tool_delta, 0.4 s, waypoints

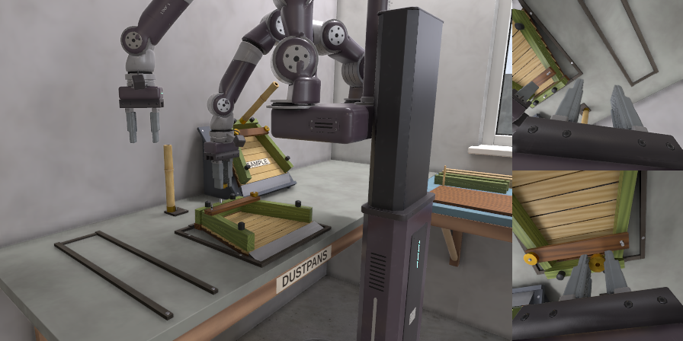R -97 246 1012, 1 100 1, -65 1 -76, 24. L -275 99 884, 0 100 1, -100 0 -7, 43. Base. Camera 388, 0 20 98, 100 0 0

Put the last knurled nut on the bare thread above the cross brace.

R501547496499499500477 L500500500500500500500 B500500500
